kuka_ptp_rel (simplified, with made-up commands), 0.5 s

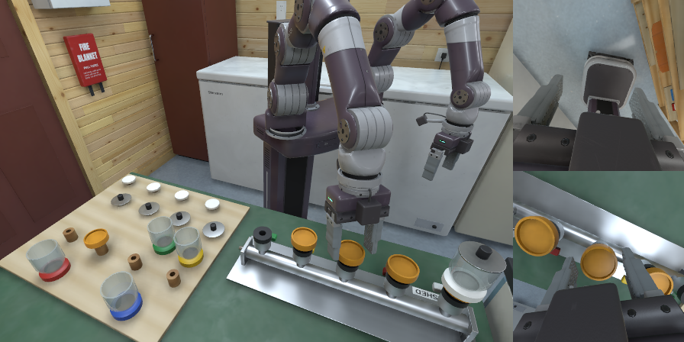R joints 20 19 28 86 0 37 0, 489 -349 143, 18 -7 -98, -35 -94 0, 63. L joints -9 16 25 110 0 30 10, 392 134 95, 0 0 -100, 0 -100 0, 94. Torso joints 662. Base. Camera 696 -672 537, -72 42 -54, 51 86 -2

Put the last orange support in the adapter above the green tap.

R: PTP_REL {A1 11.22, A2 -7.26, A3 -0.25, A4 5.28, A5 -0.32, A6 1.56, A7 -0.70}
R: GRIP(70.2)
L: PTP_REL {A1 0.00, A2 0.06, A3 -0.02, A4 -0.07, A5 0.00, A6 0.05, A7 0.00}
